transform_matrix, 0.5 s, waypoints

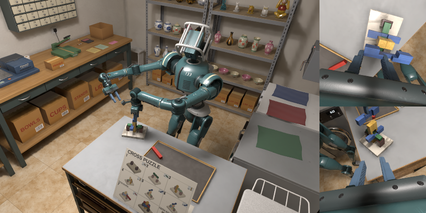R 520 -270 187, -15 77 -61, 98 20 0, 34. L 498 -16 174, 0 -2 -100, -69 -72 1, 43. Base. Camera 1087 1071 1177, -47 -65 -59, -82 57 3
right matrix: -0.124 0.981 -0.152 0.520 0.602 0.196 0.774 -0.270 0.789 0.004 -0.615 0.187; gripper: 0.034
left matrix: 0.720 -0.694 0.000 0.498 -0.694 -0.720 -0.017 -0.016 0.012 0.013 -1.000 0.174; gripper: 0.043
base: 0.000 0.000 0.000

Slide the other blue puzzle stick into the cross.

right matrix: -0.124 0.981 -0.152 0.520 0.602 0.196 0.774 -0.271 0.789 0.004 -0.614 0.187
left matrix: 0.718 -0.696 0.010 0.497 -0.696 -0.718 -0.002 -0.014 0.008 -0.005 -1.000 0.146; gripper: 0.033
base: 0.000 0.000 -0.001
